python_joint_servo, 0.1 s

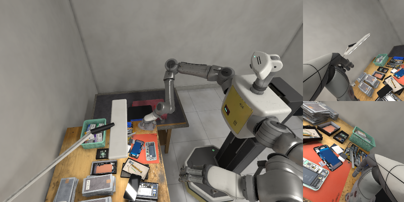R joints 73 53 -101 116 32 -66 109, 620 -161 97, -6 3 -100, 99 -15 -6, 31, tips 13 18 134, 16 82 136, 6 47 80, -11 44 71. L joints 104 119 -79 129 112 -43 8, 513 401 545, 33 -18 -93, -82 43 -38, 104, tips 9 10 133, 25 -112 135, 6 -113 135, -11 -113 131. Torso joints 722. Camera 701 577 1124, -9 -71 -70, -99 13 0
right.servo_j([1.266, 0.932, -1.758, 2.026, 0.562, -1.149, 1.903])
right.gripper.move(0.031)
right.move_thumb(0.013, 0.018, 0.134)
right.move_index(0.016, 0.082, 0.136)
right.move_middle(0.006, 0.047, 0.080)
right.move_ring(-0.011, 0.044, 0.071)
left.servo_j([1.819, 2.074, -1.380, 2.244, 1.956, -0.750, 0.143])
left.gripper.move(0.104)
left.move_thumb(0.009, 0.010, 0.133)
left.move_index(0.025, -0.112, 0.135)
left.move_middle(0.006, -0.113, 0.135)
left.move_ring(-0.011, -0.113, 0.131)
torso.move(0.722)

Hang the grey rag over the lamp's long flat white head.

right.servo_j([1.200, 0.998, -1.753, 2.082, 0.541, -1.227, 2.004])
right.gripper.move(0.027)
right.move_thumb(0.013, 0.019, 0.134)
right.move_index(0.016, 0.081, 0.136)
right.move_middle(0.006, 0.047, 0.081)
right.move_ring(-0.011, 0.044, 0.072)
left.servo_j([1.818, 2.073, -1.380, 2.243, 1.954, -0.751, 0.144])
